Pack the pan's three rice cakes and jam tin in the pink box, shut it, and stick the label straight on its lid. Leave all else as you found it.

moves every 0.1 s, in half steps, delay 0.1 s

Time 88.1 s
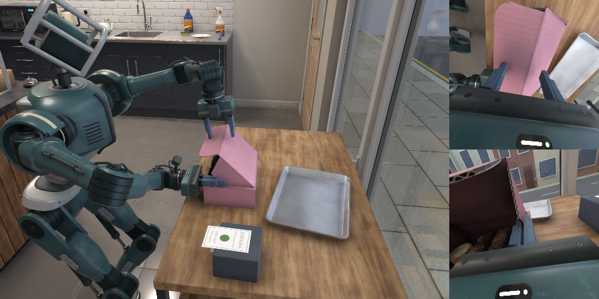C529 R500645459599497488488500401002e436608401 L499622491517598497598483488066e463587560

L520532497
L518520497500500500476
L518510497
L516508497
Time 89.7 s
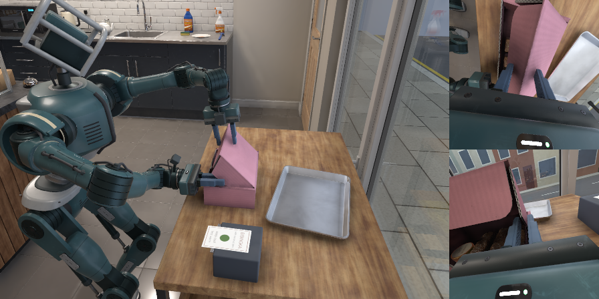C529 R498645459599497488488500401014e436608401 L503627490516599497598483487043e464590558

R429496487e479518469
R430488465e454530439 L500512500501500492500
R442478442e435516423 L494520501499500484500e498500525
R458474440 L488526502496500476500
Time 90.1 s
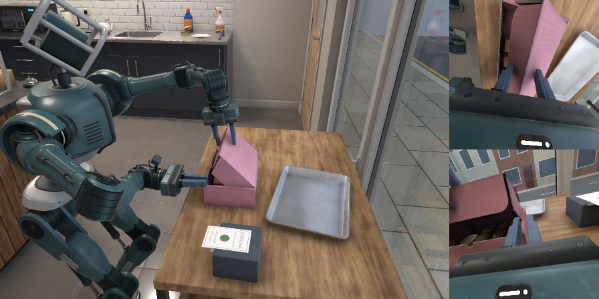C529 R484643455599498488488500401014e431612395 L502628490520598498597480487044e464590559

R472478454e449490447 L486530502496500472500
R486488474e467500469 L486534502495500470500
R494498489 L486534502497500470500
R500502498500500500500 L488534502497500470500
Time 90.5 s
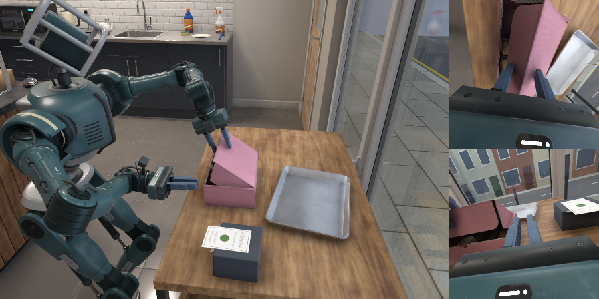C529 R479639446599497488488500401014e420611384 L499633491539592495591461488044e463591566

L488532502498500472500
L490530502496502474500
L492526501497502480500
L496518501498500488500
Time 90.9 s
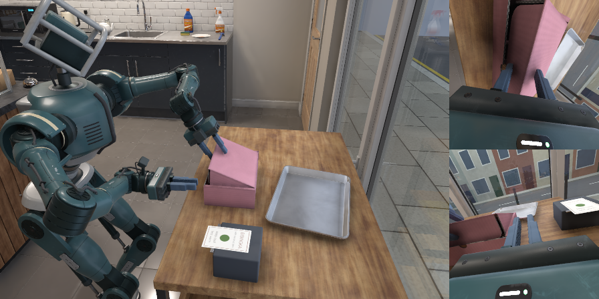C529 R479639446599497488488500401014e420612383 L496639491556582492582443490044e463594570

hold
hold
hold
L497502505502500510509
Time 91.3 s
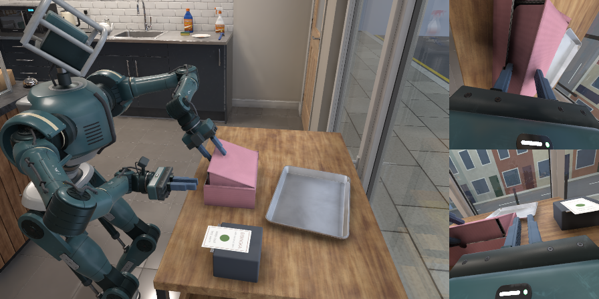C529 R479639446599497488488500401014e420612384 L496641491559580492579440490044e463595570

L491504508503498522524
L487502508505498532500
L484500503506500538522
L482496501506500538500e502496488
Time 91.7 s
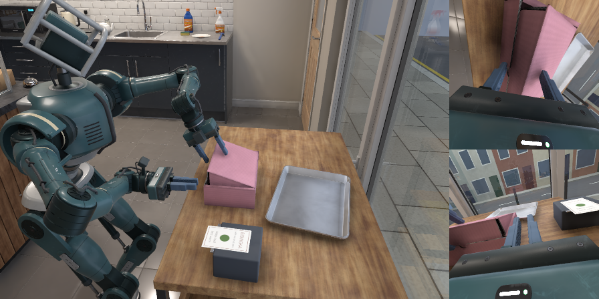C529 R479639446599497488488500401014e420612384 L494641493545589494588454489070e463595570

L480496501504500538510e502494486
R500500500 L482500503502500528500
L484510503501500520500
L484526503
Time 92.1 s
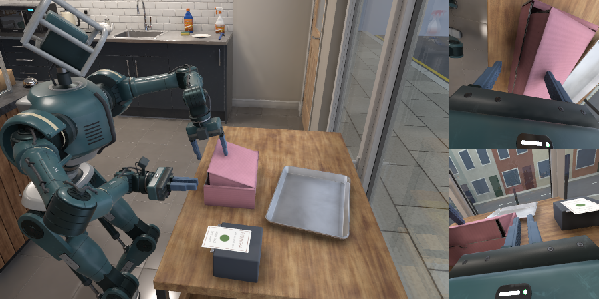C529 R479639446599498488488500401014e420612384 L490641493524597497596476488086e464594568

L488534502
L490540502
L492540501
L496536501
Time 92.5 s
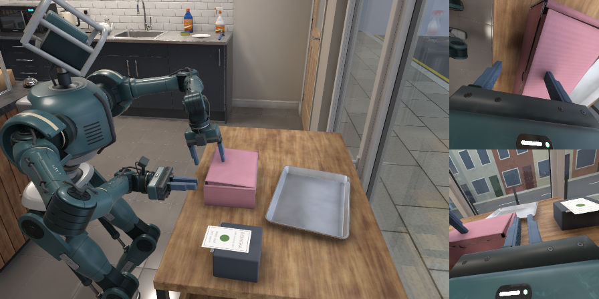C529 R479639446599497488488500401014e420612384 L488647493521598497597479488085e464598568

L498532500500500502500
L498524500
hold
hold
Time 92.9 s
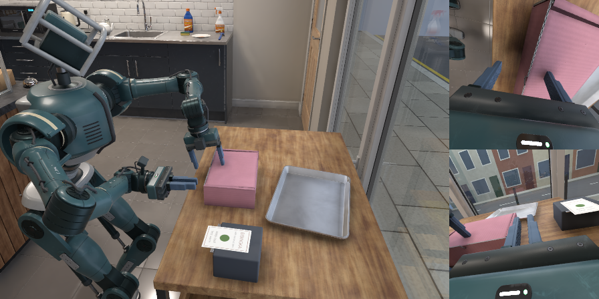C529 R479639446599497488488500401014e420612384 L488650493523597496596476489086e464600569

hold
R502504488509502503539 L498496500
R504508473519506505500 L500470502503502508500
R502510461528510508500 L509438505502510502500
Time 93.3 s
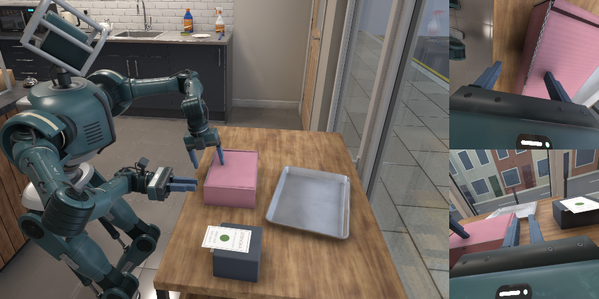C529 R479639445599499487487504401023e419612383 L488650493522597497597478488085e464600569

R499510456532512509500 L515422508501518494500
R500512451534512509500 L524442512500526490500e493468517
R500512451533512507500 L529468514500534486500
R498510452535512506500 L531482517501538484500
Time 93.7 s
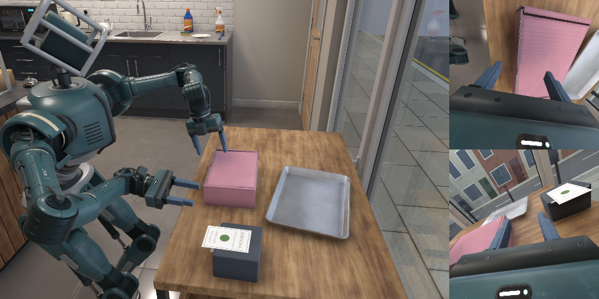C529 R479642435597509479478525406053e412612378 L491637495526596494593473474085e463594570

R495508454535512506500 L531486517501536484500
R495506454535512504500 L533488517501536484500
R493504457535512504500 L533490517499538484500
R493502459535510504500 L534490521499538484500
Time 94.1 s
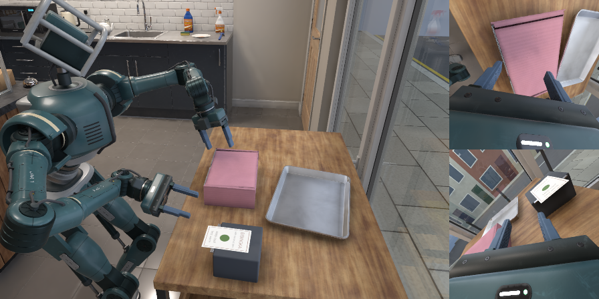C529 R478643426595518474469547417053e403612373 L498634499535593487579463451085e461593577

R492500461537510502500 L532492521499536482460
R492500463537510502500e455486485 L532492521499536482460
R493500467537508502500 L534492521499536482460
R495498470537508502500 L532492523499536482460
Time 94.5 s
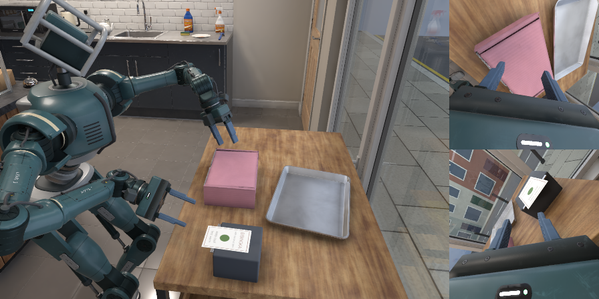C529 R476643418592527473462566435053e393610369 L505632503542587476557454432070e459595585

R496498472537508502500 L530494522499536482460
R496496474537508502500 L528496522501538482460
R496496476535508503500 L526496520501538482460
R498496478535508503500 L523496517501536482462
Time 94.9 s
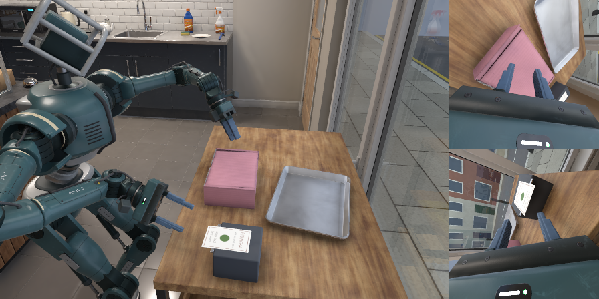C529 R475643413590535476457580457053e383608367 L511631508545582464531448420034e456598593

R501496480537508502500 L523498515501536482500e484506527
R501496480537508502500 L520500513501536482500e484510527
R501498482537510504500 L516498512501534480500e487514520
R503496483535510504500 L513498508499530482500e489516518
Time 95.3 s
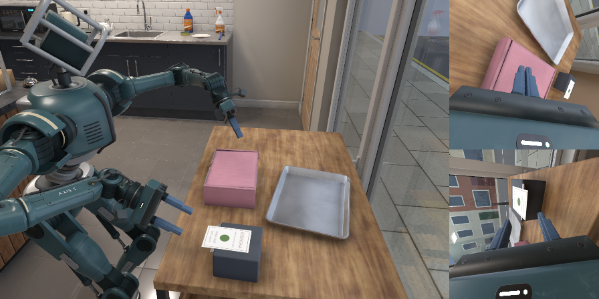C529 R475642408588543481454587482053e376607366 L516630511545576453502446416000e453601599

R507498483533510505500 L511500506500524488500e492510511
R510496484529508503500
R513500490521506503500 L502500502499504496500
R509498494511504502500 L500498500500500498500
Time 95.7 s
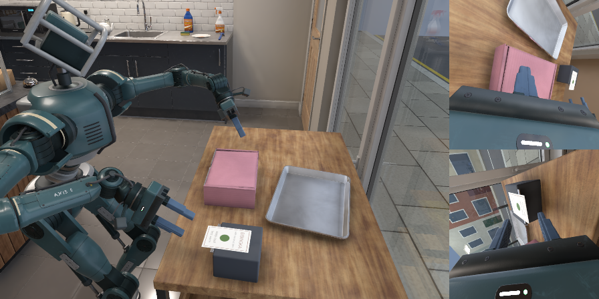C529 R477642405586549485451587505053e373606366 L517630512544572447487447416000e451603601

hold
R500500500500500500500
hold
R502504500
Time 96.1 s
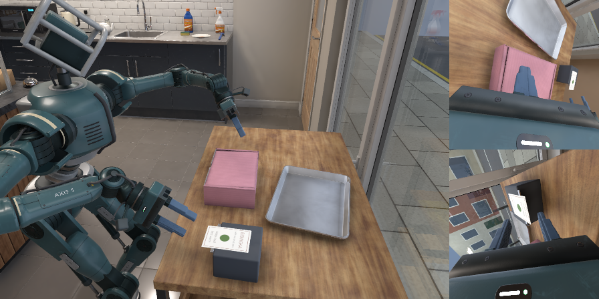C529 R478642405585550486450586508053e373606366 L517630512545572447486447416000e451603602

R512512502
R527520502
R535524503
R538522500
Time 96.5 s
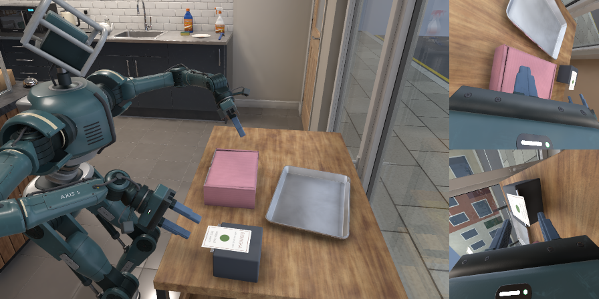C529 R482644405585550486451587508053e376607366 L517630512545572447486447416000e451603602

R536514498
R534506495
R530502495
R528500496e525492504
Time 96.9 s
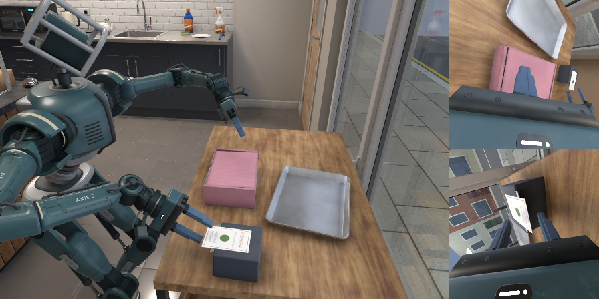C529 R489647404585550486450586508053e383607367 L517630512545572447486447416000e451603602

hold
R506498499 L500502500
hold
R500498500500500500460
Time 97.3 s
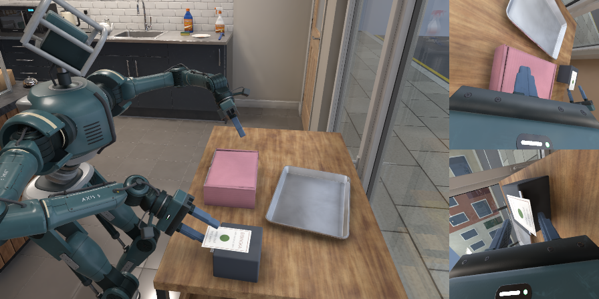C529 R492647404585550486450586508053e386606367 L517630512545572447486447416000e451603602

R500500500500502500460
R500500500500502500460
R500500500500500500460
R500500500500500500465
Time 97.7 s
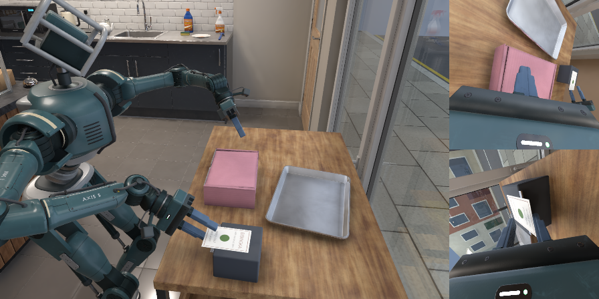C529 R492647404585550485450586508030e386606367 L517630512545572447486447416000e451603602

hold
R500500500
hold
hold
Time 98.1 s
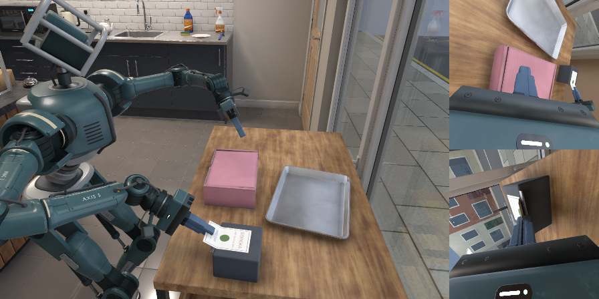C529 R492647404585550485451587508000e386606367 L517630512545572447486447416000e451603602

hold
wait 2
R494482501 L501500496503506495500
R488462502 L503500491507512493500
R485448506 L502500489509516491500
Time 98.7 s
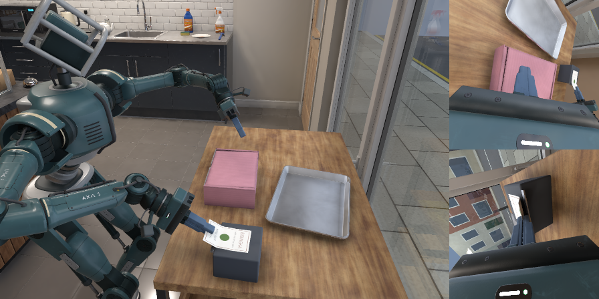C529 R492645404585550485450586508000e386606367 L518630511545572447483448416000e451603601

R488446514 L502502489510516488500
R495448533500498498500 L504504487512518486500
R503452558499498496500 L504502487512520486500
R512458585499500494500 L504500489512520486500
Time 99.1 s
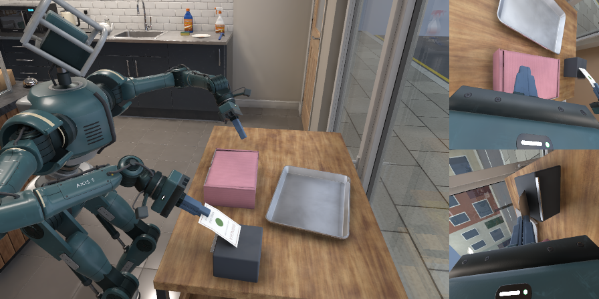C529 R489634409586550486451587508000e385604367 L518630509545572447469457415000e452603599

R517468605501500494500 L504502489512518486500
R518476615501500492500e601486538 L504504487512518486500
R516482615499498492500e603484550 L504502487512520486500
R514484615498498490500e603484562 L504502487512520486500
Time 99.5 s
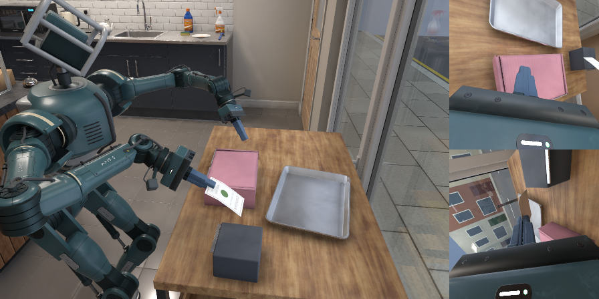C529 R493628430588545486456589508000e402601373 L519631506545572447453469417000e454603597

R514490615498498490500 L504502487512520486500
R513496617498498490500 L506502487512520486500
R512502615499498492500 L506502489510518486500
R514506615499498492500 L504502487510518486500
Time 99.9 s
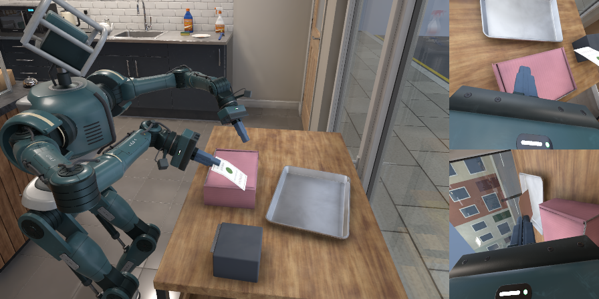C529 R496626454591539486462592506000e424600387 L520631504545572447439481423000e455603595

R516510615499496492500e570506598 L502502488512520486500
R520512610499496492500e561506600 L504502489512518486500e503494493
R520510602499496492500e547506594 L505502491510516488500
R515510581501498494500 L503498491509514491500
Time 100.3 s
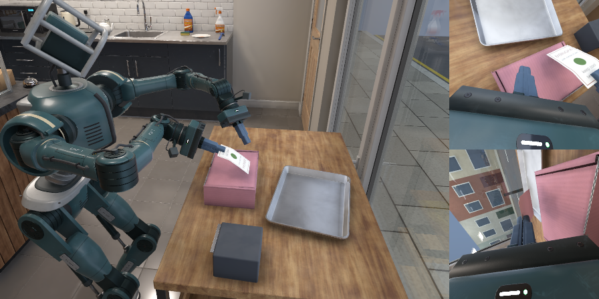C529 R500627477593534488467594504000e439601407 L521631501545572447428494431000e456603593

R511512555499498496500 L501504492507512493500
R506502527
R502502510 L500500498502502498500
hold
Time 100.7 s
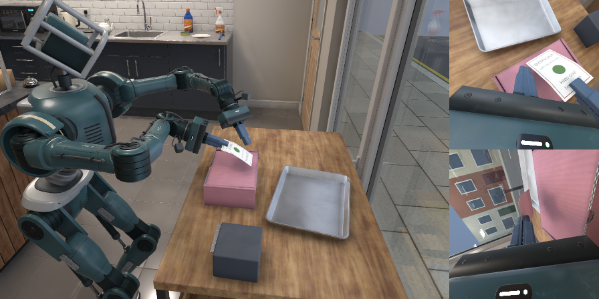C529 R502629487594531488469595503000e444603419 L521632500545572447424500436000e457603591

hold
R500518502
R499536504 L500502498
R495546505500502500500 L499506482
